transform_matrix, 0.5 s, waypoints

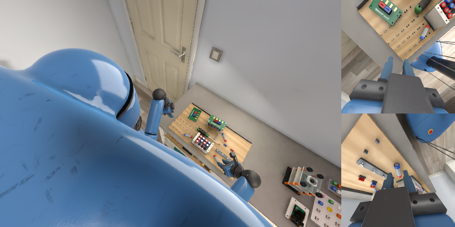R 355 -161 62, 18 38 -91, -90 43 0, 30. L 378 294 156, 20 -25 -95, -79 -61 0, 30. Base. Camera 79 43 874, 36 32 -88, 66 -75 0
right matrix: -0.391 -0.904 0.175 0.355 -0.822 0.428 0.376 -0.161 -0.415 0.003 -0.910 0.062; gripper: 0.030
left matrix: 0.580 -0.790 0.198 0.378 -0.749 -0.613 -0.251 0.294 0.320 -0.002 -0.947 0.156; gripper: 0.030
base: 0.000 0.000 0.000

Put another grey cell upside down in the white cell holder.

right matrix: -0.380 -0.908 0.177 0.355 -0.823 0.419 0.383 -0.161 -0.422 0.000 -0.907 0.027
left matrix: 0.581 -0.790 0.198 0.378 -0.749 -0.613 -0.251 0.294 0.320 -0.002 -0.948 0.156
